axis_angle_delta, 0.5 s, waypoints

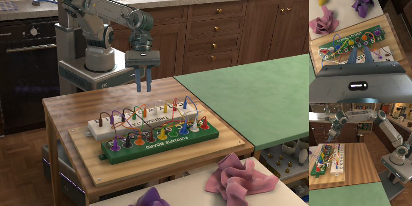R 684 -322 189, 45 -33 -83, -57 -82 1, 22. Base. Camera 1477 -1138 770, -59 65 -49, 72 69 5

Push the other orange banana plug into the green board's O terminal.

position: -2.1 1.8 5.7; rotation: 0.18 0.23 0.96 15.3
base: 0.0 0.0 0.0
